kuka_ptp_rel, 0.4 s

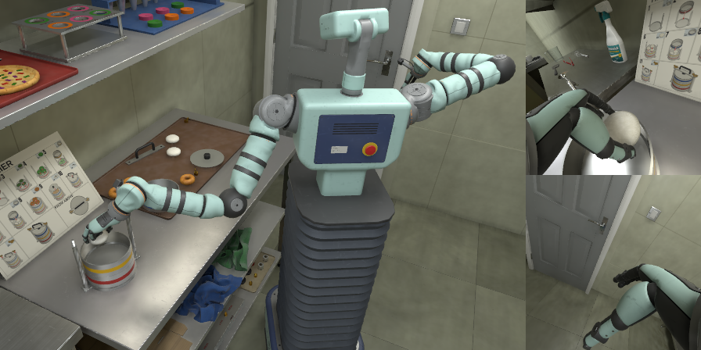R joints 103 103 -105 123 -133 63 -98, 456 -383 1169, 22 27 -94, 77 -63 0, 81, tips 13 -10 103, 18 89 104, 3 90 105. L joints -32 23 97 85 49 -81 67, -205 768 991, 31 27 -91, 66 -75 0, 36, tips 12 -5 104, 13 -71 105, 6 -38 53. Torso joints 359. Base. Camera -1177 403 1884, 81 -10 -57, -9 -99 4

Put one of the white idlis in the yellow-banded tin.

L: PTP_REL {A1 0.69, A2 -0.73, A3 -0.85, A4 -1.81, A5 -1.57, A6 3.39, A7 -1.65}
L: GRIP(21.2)
L: SET_thumb({thumb_x 1.1, thumb_y 0.2, thumb_z 0.7})
